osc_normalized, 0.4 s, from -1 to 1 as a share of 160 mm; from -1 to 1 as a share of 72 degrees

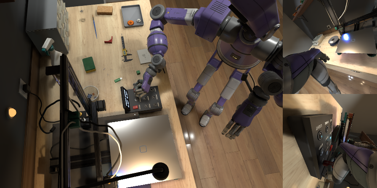R 518 -366 71, 61 -61 -52, 71 71 0, 5, tips 17 32 106, 18 60 109, 6 43 66, -10 41 58. L 494 126 334, 0 0 -100, -100 0 0, 96, tips 15 12 123, 21 -106 124, 4 -106 125, -13 -107 122. Camera 953 -18 1179, -37 -24 -90, -59 81 2

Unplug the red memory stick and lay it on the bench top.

[0.001, 0.002, 0.130, 0.000, 0.000, 0.000, 1.00, 0.000, 0.000, 0.000, 0.000, 0.000, 0.000, 0.000, 0.006, -0.013, 0.000, 0.006, -0.006, 0.000, 0.000, 0.000, 0.000, 0.000, 0.000, -1.00, 0.000, 0.000, 0.000, 0.000, 0.000, 0.000, 0.000, 0.000, 0.000, 0.000, 0.000, 0.000]
